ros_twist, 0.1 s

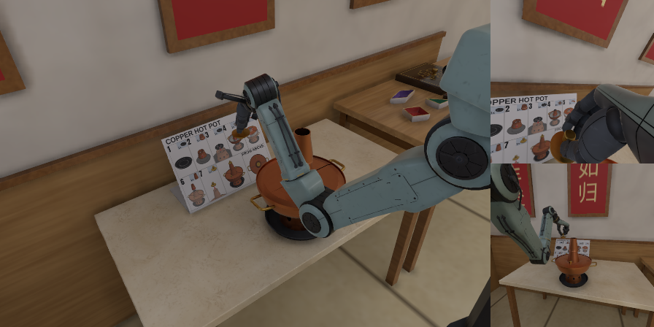R 702 198 377, 30 20 -93, 86 -47 18, 12, tips 20 38 149, 31 70 150, 8 69 149, -13 52 67. Base. Camera -242 457 911, 79 -22 -57, -31 -95 -6

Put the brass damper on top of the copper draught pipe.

twist: {linear: {x: 0.000, y: 0.000, z: 0.000}, angular: {x: 0.00, y: 0.00, z: 0.00}}
gripper: {position: 0.000}
thumb: {thumb_x: 0.000, thumb_y: 0.000, thumb_z: 0.000}
index: {index_x: 0.000, index_y: 0.000, index_z: 0.000}
middle: {middle_x: 0.000, middle_y: 0.000, middle_z: 0.000}
ring: {ring_x: 0.000, ring_y: 0.000, ring_z: 0.000}
cmd_vel: {linear: {x: -0.251, y: 0.000}, angular: {z: 0.00}}
